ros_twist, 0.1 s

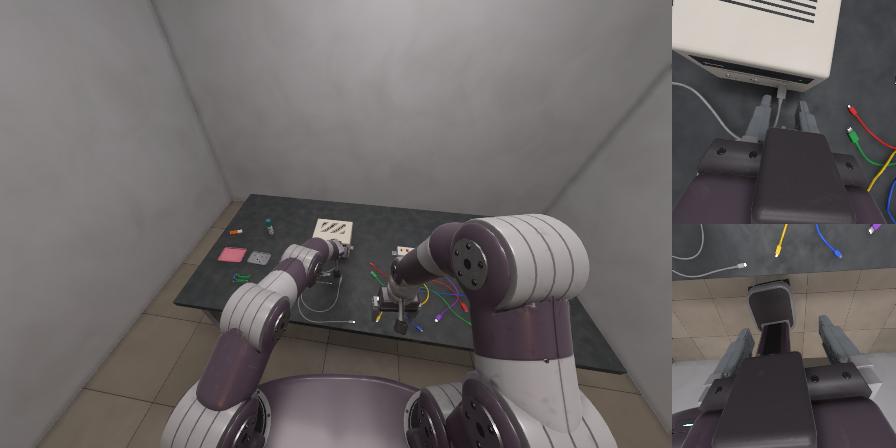R 314 -156 1050, 0 0 -100, 0 -100 0, 94. L 665 1 893, 58 -8 -81, -13 -99 0, 36. Camera 25 0 1690, 72 1 -69, 2 -100 0

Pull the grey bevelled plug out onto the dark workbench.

right_twist: {linear: {x: 0.000, y: 0.000, z: 0.000}, angular: {x: 0.00, y: 0.00, z: 0.00}}
right_gripper: {position: 0.094}
left_twist: {linear: {x: 0.017, y: 0.003, z: -0.029}, angular: {x: 0.00, y: 0.09, z: 0.00}}
left_gripper: {position: 0.036}
